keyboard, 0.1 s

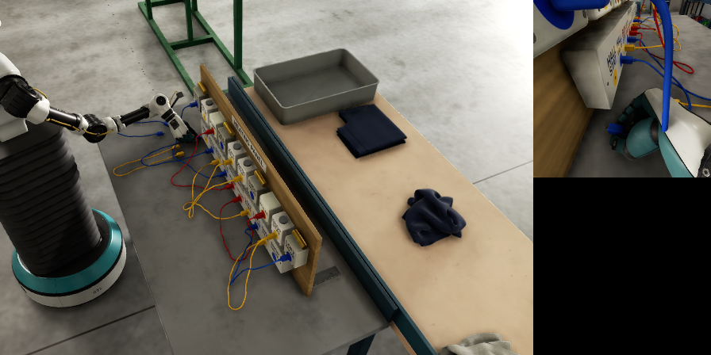R -262 1491 1663, 61 77 19, 29 0 -96, 14, tips 16 27 124, 15 68 125, 6 44 74, -10 40 66, -22 39 59. Base. Camera 1506, 3 72 69, 100 -4 0

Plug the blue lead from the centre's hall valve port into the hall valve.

> x4 thumb -1 4 0 index 0 -4 0
